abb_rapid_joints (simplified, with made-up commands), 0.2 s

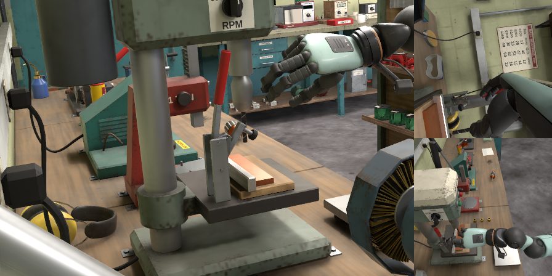R joints -16 18 102 35 -40 -63, 648 18 1175, 57 -56 -60, 82 41 40, 56, tips 15 11 125, 24 82 125, 5 82 125, -11 40 66, -27 38 59. Torso joints 443. Base. Camera 1039 843 1361, -28 -92 -26, -95 31 -8
MoveAbsJ [-15.6,18.4,101.5,35.4,-39.7,-62.6], v10, fine, tool0;
g_MoveTo 55.6;
Set_thumb [14.9,11.4,124.5];
Set_index [23.7,82.0,125.2];
Set_middle [5.0,82.1,125.4];
Set_ring [-11.3,39.8,65.6];
Set_little [-27.1,37.8,59.0];
Set_torso [442.8];
Set_base [0.0,0.0,0.0];

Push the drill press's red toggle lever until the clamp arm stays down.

MoveAbsJ [-20.6,24.7,94.7,45.6,-35.9,-75.9], v300, fine, tool0;
g_MoveTo 56.0;
Set_thumb [14.7,11.8,124.5];
Set_index [23.3,81.8,125.2];
Set_middle [5.0,81.8,125.4];
Set_ring [-11.5,39.7,65.6];
Set_little [-27.2,38.0,59.5];
Set_base [0.0,-0.1,0.0];
